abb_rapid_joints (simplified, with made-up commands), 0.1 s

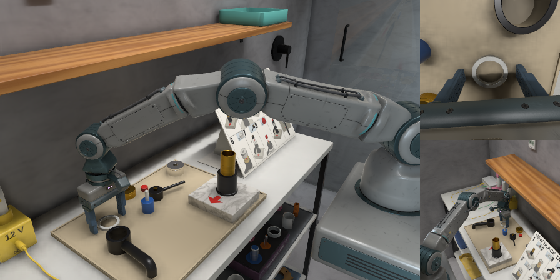R joints -37 70 -12 50 13 61 27, 646 369 825, 0 0 -100, 0 100 0, 79. Torso joints 538. Base. Camera 38 789 1378, 52 -74 -43, -82 -57 0
MoveAbsJ [-37.3,69.6,-12.2,50.4,12.8,61.0,26.8], v10, fine, tool0;
g_MoveTo 79.0;
Set_torso [537.7];
Set_base [0.0,0.0,0.0];

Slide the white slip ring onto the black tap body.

MoveAbsJ [-37.2,69.9,-12.2,50.2,12.8,60.8,26.7], v30, fine, tool0;
Set_base [-0.1,0.0,0.0];
